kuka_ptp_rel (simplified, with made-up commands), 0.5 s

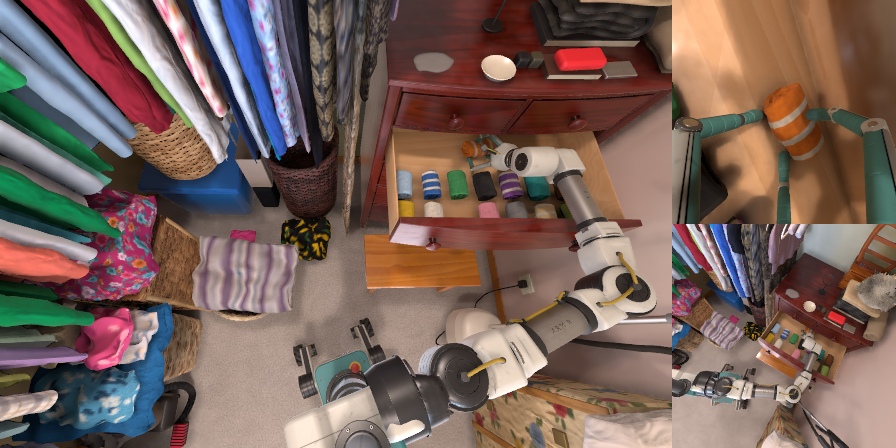R joints 99 92 -93 74 -87 43 -129, 634 -720 788, 61 -18 -77, 22 -90 38, 65, tips 0 -38 199, 34 20 199, -34 19 199. Torso joints 180. Base. Camera 233 -30 1669, 34 -12 -93, -34 -94 -1

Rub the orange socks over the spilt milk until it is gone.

PTP_REL {A1 0.01, A2 -1.37, A3 0.22, A4 -1.66, A5 0.36, A6 0.94, A7 -0.36}
GRIP(27.5)
SET_thumb({thumb_x 0.0, thumb_y 12.2, thumb_z 0.3})
SET_index({index_x -16.0, index_y -8.7, index_z 0.6})
SET_middle({middle_x 16.5, middle_y -9.5, middle_z 0.3})
